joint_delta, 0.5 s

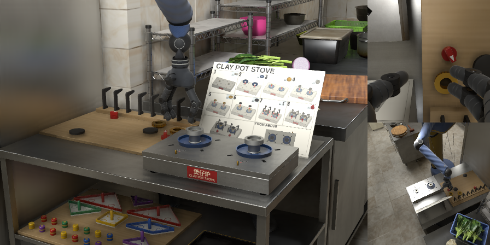R joints 70 75 -93 75 -68 1 33, 625 -817 878, -1 1 -100, 55 83 0, 66, tips 0 -45 176, 15 43 178, -15 43 178. Torso joints 867. Base. Camera -1323 -910 1450, 96 4 -29, 4 -100 -2

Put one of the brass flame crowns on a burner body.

R483435506426518501503501t500499500i500501500m500501500 B500500500
